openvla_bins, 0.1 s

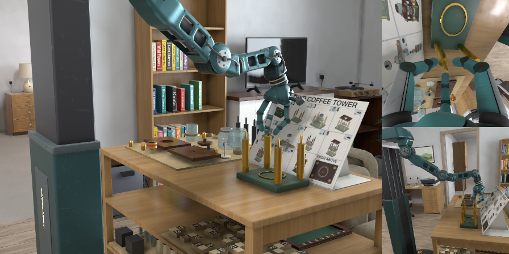R 263 7 1598, -27 96 11, -94 -23 -24, 35, tips 0 -26 153, 22 13 152, -22 13 153. Base. Camera 1273, -1 -98 -18

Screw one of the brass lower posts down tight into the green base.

128 138 130 128 128 128 59 128 129 128 127 127 128 129 127 128 128 128 128
